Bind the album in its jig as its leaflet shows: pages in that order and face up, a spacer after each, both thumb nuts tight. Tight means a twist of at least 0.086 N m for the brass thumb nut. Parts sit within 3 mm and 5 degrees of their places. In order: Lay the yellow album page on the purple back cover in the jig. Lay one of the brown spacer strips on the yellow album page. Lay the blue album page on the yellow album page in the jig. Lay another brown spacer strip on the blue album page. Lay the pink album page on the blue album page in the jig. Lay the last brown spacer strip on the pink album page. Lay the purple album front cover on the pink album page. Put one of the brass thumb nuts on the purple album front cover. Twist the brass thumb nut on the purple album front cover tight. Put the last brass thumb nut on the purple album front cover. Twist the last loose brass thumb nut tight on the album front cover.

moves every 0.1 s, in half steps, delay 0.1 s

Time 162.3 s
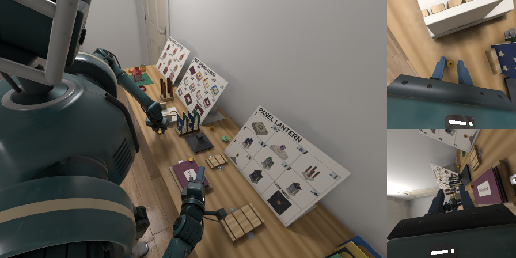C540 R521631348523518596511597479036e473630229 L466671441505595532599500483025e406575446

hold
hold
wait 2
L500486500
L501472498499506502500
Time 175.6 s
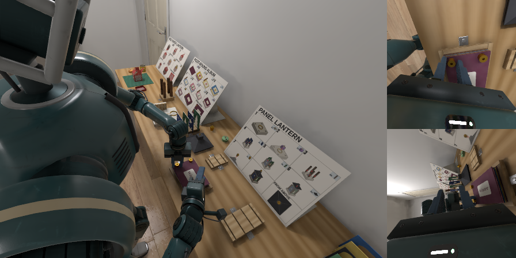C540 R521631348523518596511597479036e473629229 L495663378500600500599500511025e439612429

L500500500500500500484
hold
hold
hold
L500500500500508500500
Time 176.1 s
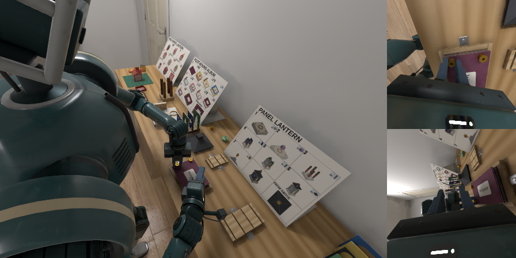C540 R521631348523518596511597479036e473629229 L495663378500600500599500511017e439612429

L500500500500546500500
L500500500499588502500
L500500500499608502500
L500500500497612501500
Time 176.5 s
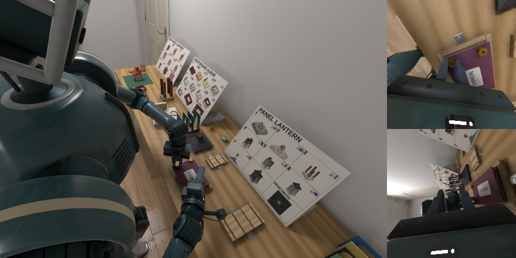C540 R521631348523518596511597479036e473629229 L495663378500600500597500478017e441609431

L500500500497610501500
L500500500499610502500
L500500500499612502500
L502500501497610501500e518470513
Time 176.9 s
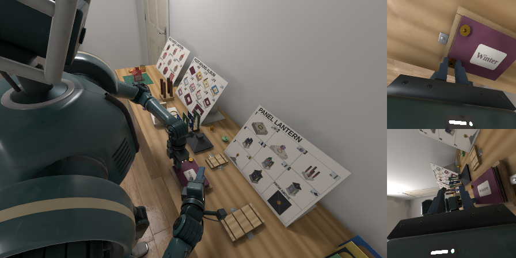C540 R521631348523518596511597479036e473629229 L495663378500600500549500413017e444604434

L502500501497612501500
L502500501498610499500
L500500500498610499500
L500500500497610501500
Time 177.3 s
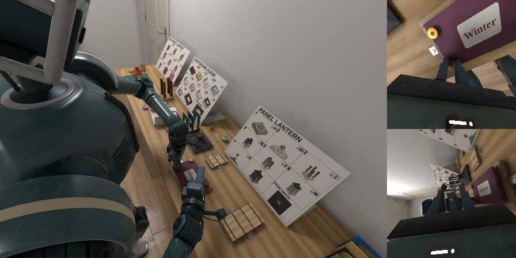C540 R521631348523518596511597479036e473629229 L495663378500600500468500405017e448598436

L500500500497612501500
L501500498497610501500
L501500498497610501500
L500500500497612501500e519470507
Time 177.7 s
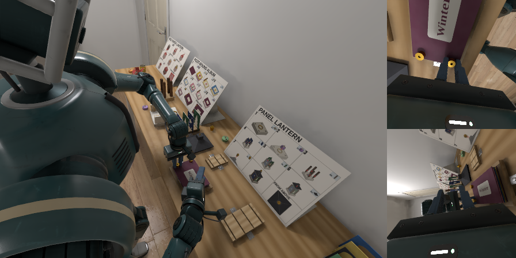C540 R521631348523518596511597479036e473629229 L495663378500600500408500460017e451594438

L500500500499610502500
L500500500499610502500
L501500498497610501500
L500500500497612501500
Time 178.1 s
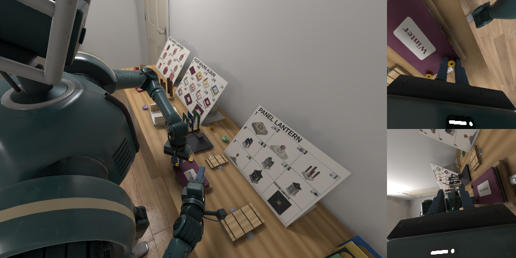C540 R521631348523518596511597479036e473629229 L495663378500600500409500541017e454588439

L500498500500612500500
L500498500500612500500
L500500500499610502500
L500500500499610502500
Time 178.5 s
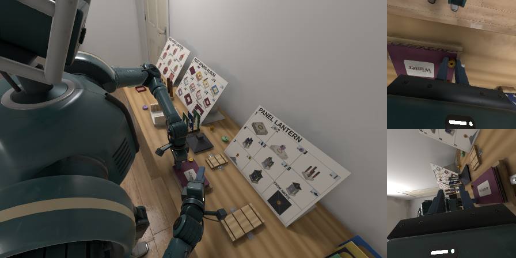C540 R521631348523518596511597479036e473629229 L495663378500600500470500595017e457584439

L502498501500612500500e521470498
L500498500498604499515
L500498500498564499508
L500500500500522500500
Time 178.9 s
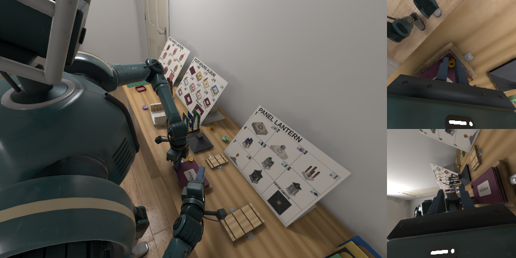C540 R521631348523518596511597479036e473629229 L495663378500600500549500587017e461578439

hold
L500500500500492500500
L500500500500454500500
L500500500502412501500
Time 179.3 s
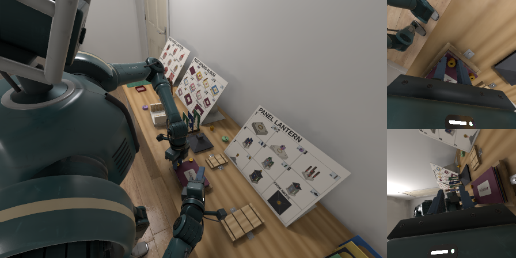C540 R521631348523518596511597479036e473629229 L495663378500600500555500583025e461578439

L499500502502392501500
L500500500500388500500
L500502500501388498500
L500502500503388499500
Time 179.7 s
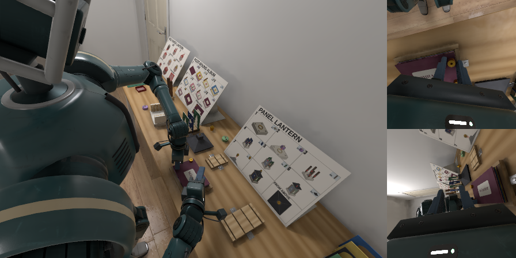C540 R521631348523518596511597479036e473629229 L495663378500600500485500599025e458583439

L500500500502390501500
L500500500500390500500
L498500499501388498500e487516500
L498500499501390498500
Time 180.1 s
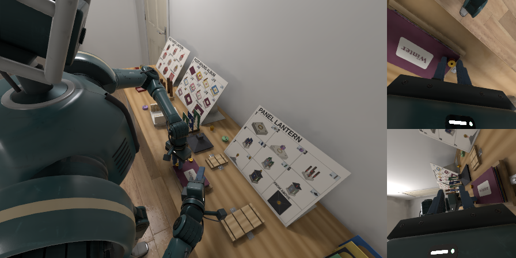C540 R521631348523518596511597479036e473629229 L495663378500600500417500555025e455588439

L500500500503392499500
L500500500502390501500
L500500500500390500500
L500500500501388498500
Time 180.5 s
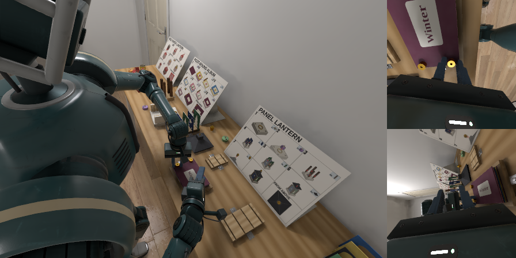C540 R521631348523518596511597479036e473630229 L495663378500600500403500476025e452592438

L500500500503388499500
L500500500503390499500
L500502500503388499500
L500500500503388499500
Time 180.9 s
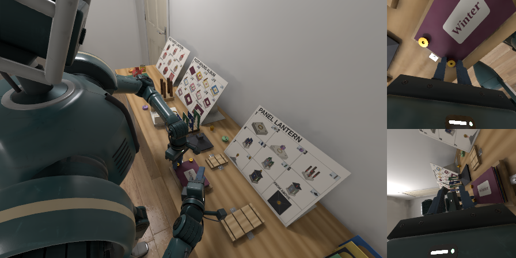C540 R521631348523518596511597479036e473630229 L495663378500600500453500412025e448598437

L500500500500390500500e488518492
L500500500501390498500
L500500500503390499500
L499500497502390501500
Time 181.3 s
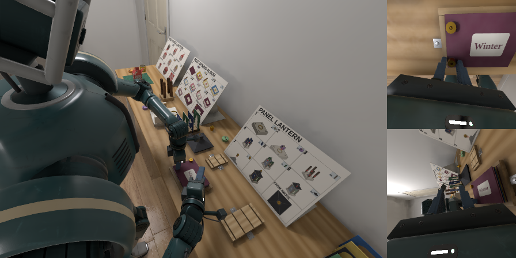C540 R521631348523518596511597479036e473630229 L495663378500600500534500406025e445602435

L500502500502390501500
L500502500503388499500
L500500500503388499500
L500500500501398498500
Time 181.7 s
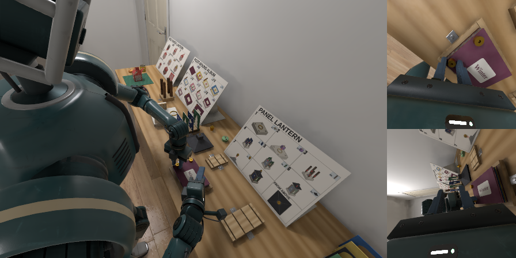C540 R521631348523518596511597479036e473630229 L495663378500600500593500462025e441608432

L500500500500436500500
L500500500500478500500
L500500500
hold
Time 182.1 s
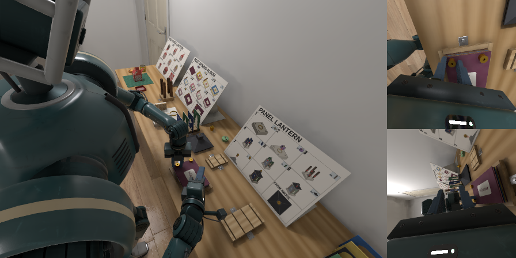C540 R521631348523518596511597479036e473630229 L495663378500600500599500511025e439612429

L498500499500500500484
L500500500
hold
hold
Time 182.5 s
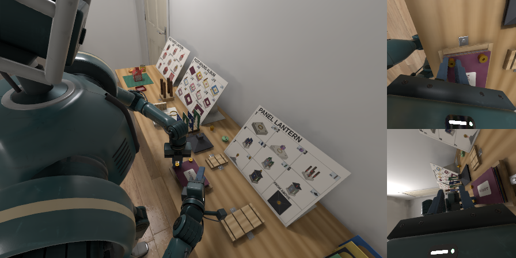C540 R521631348523518596511597479036e473630229 L495663378500600500599500511017e439612429

L501500498500508500500
L501500498500548500500
L500500500499588502500e518472517
L500500500499606502500
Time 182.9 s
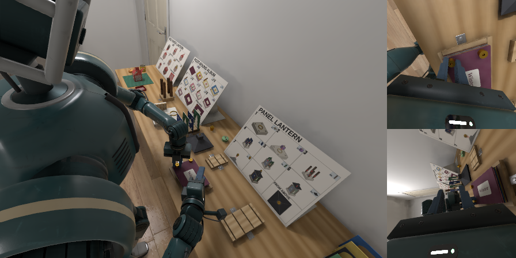C540 R521631348523518596511597479036e473630229 L495663378500600500599500486016e440611430

L502500501499610502500
L502500501497610501500
L500500500497610501500
L500500500497610501500
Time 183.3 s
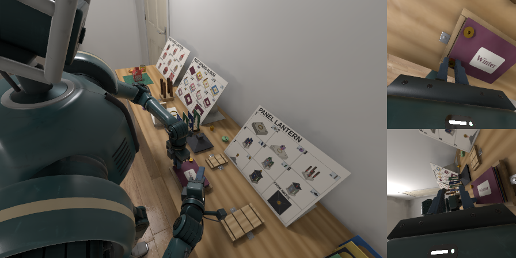C540 R521631348523518596511597479036e473629229 L495663378500600500557500418016e444605433

L500500500497610501500
L500500500498610499500
L500500500498612499500e519470511
L501500498497612501500
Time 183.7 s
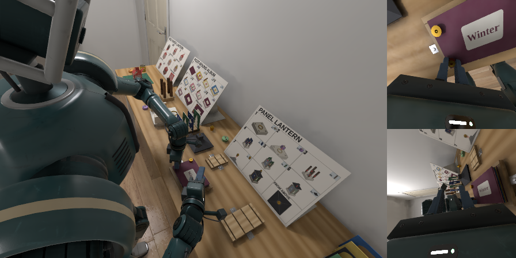C540 R521631348523518596511597479036e473629229 L495663378500600500478500403016e447600436

L501500498497610501500
L501500498497610501500
L501500498497610501500
L501500498497610501500
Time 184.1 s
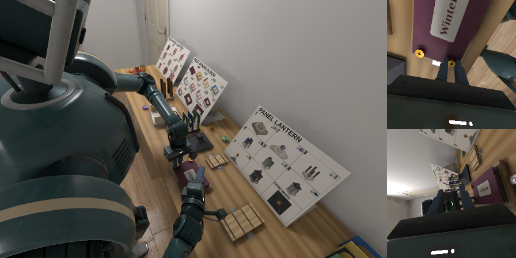C540 R521631348523518596511597479036e473629229 L495663378500600500413500451016e451594437

L501500498497612501500
L501500498497612501500
L501500498497612501500
L501500498499610502500e521472503
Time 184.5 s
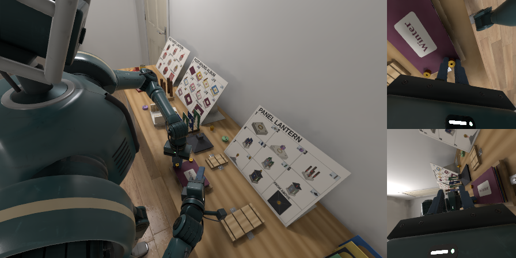C540 R521631348523518596511597479036e473629229 L495663378500600500405500532016e453590438

L501498498499610502500
L501498498499612502500
L501500498497612501500
L500500500497610501500
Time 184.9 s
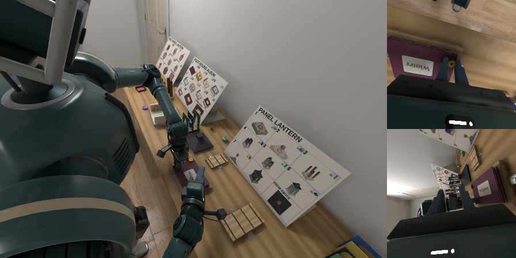C540 R521631348523518596511597479036e473630229 L495663378500600500460500592016e457584439

L501498498499610502500
L503498499499610502500
L503500499497604501515
L502500501498564499509
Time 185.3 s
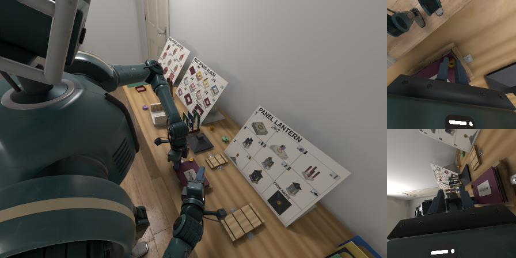C540 R521631348523518596511597479036e473630229 L495663378500600500541500591016e461580439

L500500500500522500500
hold
L500500500500492500500
L500500500500454500500
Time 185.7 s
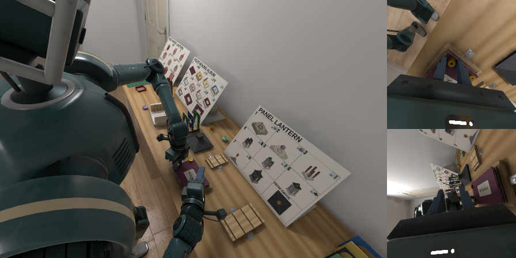C540 R521631348523518596511597479036e473630229 L495663378500600500557500582025e461578438

L500500500502412501500e490514502
L499500502503392499500
L500500500501388498500
L500500500501390498500
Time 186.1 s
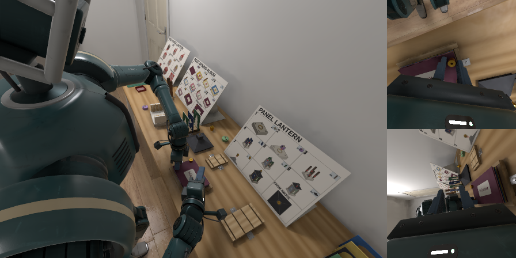C540 R521631348523518596511597479036e473629229 L495663378500600500496500600025e460581439

L500500500502390501500
L500500500500388500500
L500500500501388498500
L500500500503390499500e487520499
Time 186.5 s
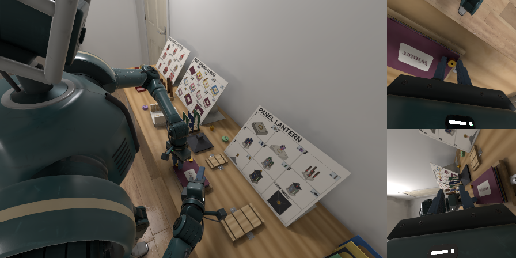C540 R521631348523518596511597479036e473629229 L495663378500600500423500564025e456587439

L500502500502388501500
L500502500501388498500
L498500499501390498500
L498500499502390501500
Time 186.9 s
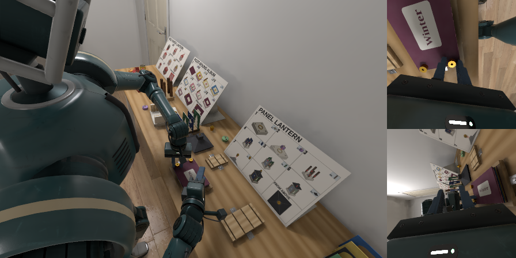C540 R521631348523518596511597479036e473629229 L495663378500600500401500485025e452592438

L500500500502390501500e489518495
L500500500503390499500
L500500500501390498500
L498500499501390498500
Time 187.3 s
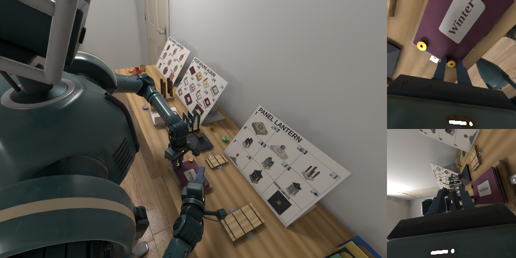C540 R521631348523518596511597479036e473629229 L495663378500600500444500417025e449596437

L500500500503388499500
L500502500502390501500
L500502500502390501500
L500500500503388499500e488520492
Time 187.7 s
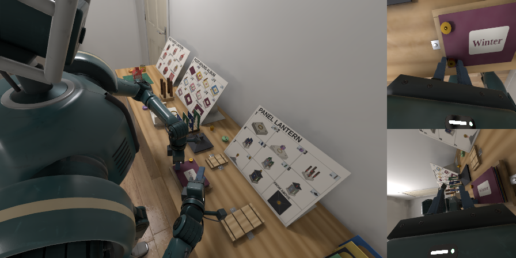C540 R521631348523518596511597479036e473629229 L495663378500600500534500406025e445603434

L500500500503390499500
L500500500503390499500
L500500500503390499500
L501500498501390498500
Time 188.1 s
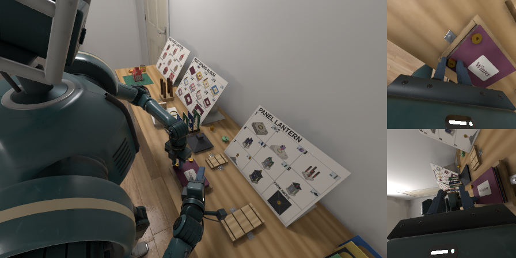C540 R521631348523518596511597479036e473630229 L495663378500600500588500453025e443607433

L500500500500398500500
L497500501502434501500
L500500500
hold
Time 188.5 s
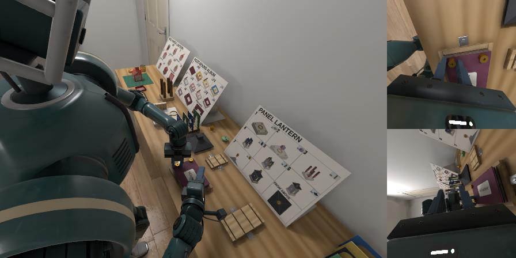C540 R521631348523518596511597479036e473630229 L495663378500600500599500511025e439612429

L500500500500500500500
hold
L500500500500500500484
hold
hold
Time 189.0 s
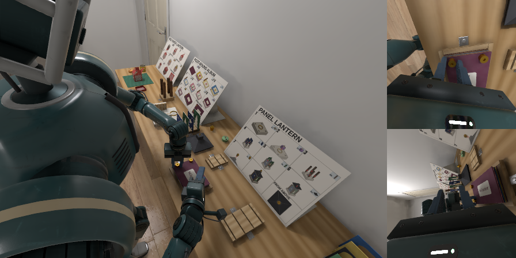C540 R521631348523518596511597479036e473630229 L495663378500600500599500511020e439612429

hold
L501500498500508500500
L503500499498546499500
L502500501497588501500
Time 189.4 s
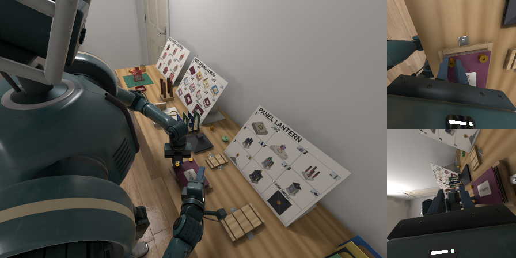C540 R521631348523518596511597479036e473630229 L495663378500600500600500509017e440612429

L500500500497608501500
L500500500498610499500
L500500500498610499500e519470515
L500500500499610502500
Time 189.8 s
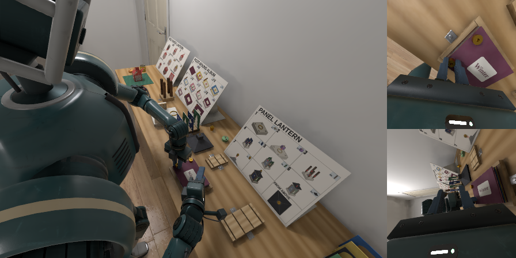C540 R521631348523518596511597479036e473630229 L495663378500600500580500440017e442607433

L501500498499612502500
L503500499498610499500
L503500499498612499500
L503500499497610501500
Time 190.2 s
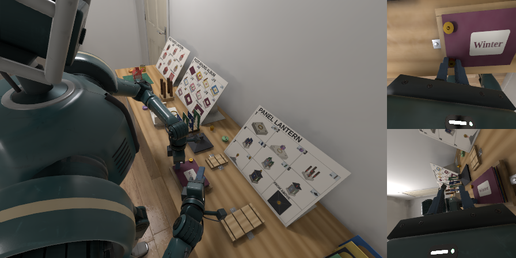C540 R521631348523518596511597479036e473630229 L495663378500600500509500400017e446601435

L500500500497612501500
L500500500497610501500e516472508
L500500500497610501500
L500500500497612501500
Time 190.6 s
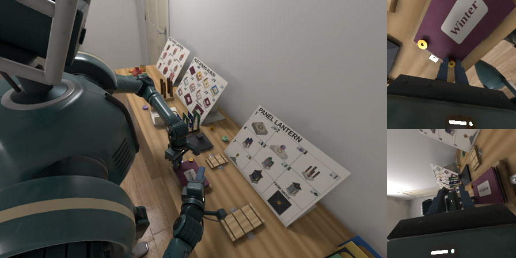C540 R521630348523518596511597479036e473629229 L495663378500600500432500426016e450596437

L501500498497612501500
L503500499500612500500
L503500499498610499500
L503500499497610501500
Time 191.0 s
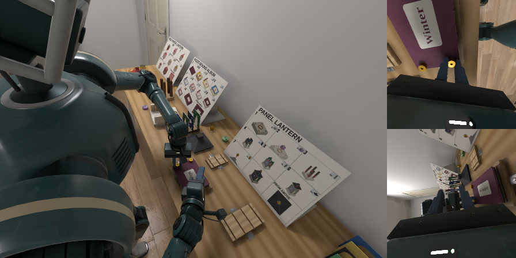C540 R521631348523518596511597479036e473629229 L495663378500600500400500502016e453591438

L503500499499610502500e521472503
L503500499500612500500
L503500499498610499500
L503500499497610501500
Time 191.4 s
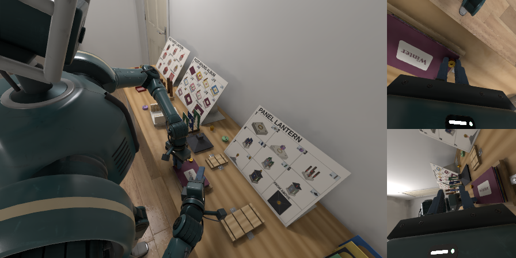C540 R521630348523518596511597479036e473629229 L495663378500600500434500575016e456586439

L503500499499610502500
L503500499500610500500
L503500499498610499500
L503500499498604499515
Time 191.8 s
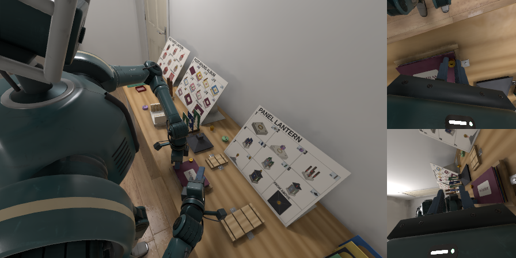C540 R521631348523518596511597479036e473629229 L495663378500600500511500599016e460581439

L503500499498566499509
hold
hold
hold
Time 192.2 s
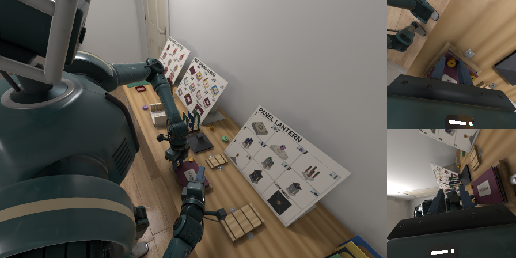C540 R521631348523518596511597479036e473629229 L495663378500600500557500582031e461578438

hold
hold
L500500500500500500504
L500500500500492500514
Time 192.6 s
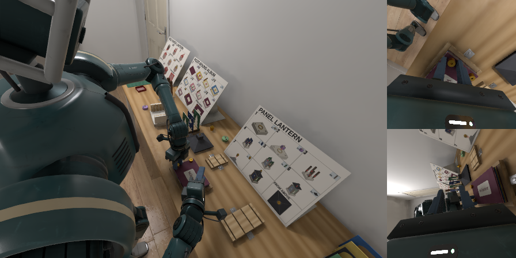C540 R521631348523518596511597479036e473629229 L495663378500600500557500582025e461578438

L500500500502454501500e500504500
L500500500502412501494
L500500500500394500500
L500500500501390498500
